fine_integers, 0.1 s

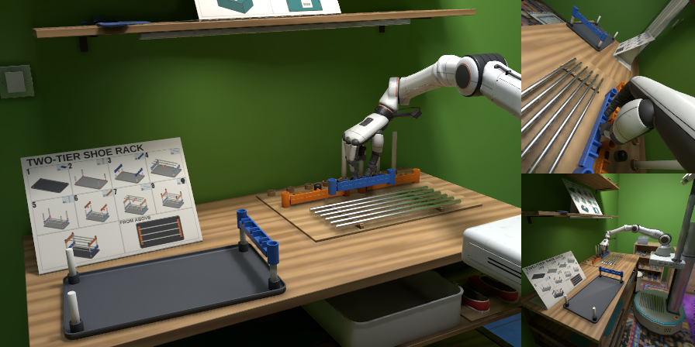R 780 16 90, 1 5 -100, 3 100 5, 7, tips 21 47 176, 22 87 178, 10 64 90, -14 60 80, -31 59 72. Base. Camera -590 971 602, 88 -39 -29, -41 -91 -4
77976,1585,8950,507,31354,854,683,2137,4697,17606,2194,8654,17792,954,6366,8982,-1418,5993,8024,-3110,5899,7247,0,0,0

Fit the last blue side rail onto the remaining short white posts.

78024,1602,10325,508,31378,860,0,2283,6119,17186,2461,7179,17331,949,6416,8928,-1468,5987,8051,-3071,5922,7214,0,1,0
